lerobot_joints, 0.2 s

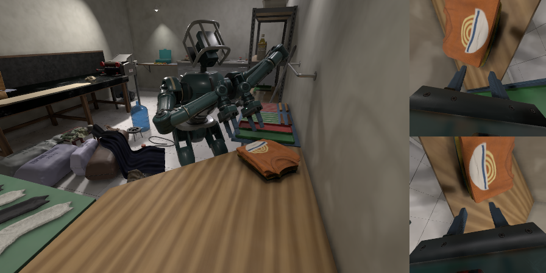R joints 78 23 -70 122 -131 107 170, 450 -38 915, 61 4 -80, 79 7 61, 50. L joints 136 26 -127 130 -107 63 19, 440 108 916, 62 5 -78, -78 -6 -62, 50. Torso joints 262. Base. Camera 1127 -496 1300, -82 37 -44, 42 91 -1
{"right_j1.pos": 77.8, "right_j2.pos": 22.6, "right_j3.pos": -69.6, "right_j4.pos": 121.8, "right_j5.pos": -130.8, "right_j6.pos": 106.9, "right_j7.pos": 169.7, "right_grip.pos": 46, "left_j1.pos": 135.8, "left_j2.pos": 25.9, "left_j3.pos": -126.8, "left_j4.pos": 129.8, "left_j5.pos": -106.5, "left_j6.pos": 62.9, "left_j7.pos": 19.1, "left_grip.pos": 46, "t1.pos": 262.0, "forward.pos": 0.0, "left.pos": 0.0, "turn_left.pos": 0.0}

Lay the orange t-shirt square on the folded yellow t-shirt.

{"right_j1.pos": 79.5, "right_j2.pos": 24.9, "right_j3.pos": -65.4, "right_j4.pos": 121.6, "right_j5.pos": -123.5, "right_j6.pos": 108.5, "right_j7.pos": 165.6, "right_grip.pos": 51, "left_j1.pos": 137.8, "left_j2.pos": 27.1, "left_j3.pos": -124.2, "left_j4.pos": 127.3, "left_j5.pos": -97.4, "left_j6.pos": 63.3, "left_j7.pos": 11.9, "left_grip.pos": 51, "t1.pos": 262.0, "forward.pos": 0.0, "left.pos": -0.1, "turn_left.pos": 0.0}
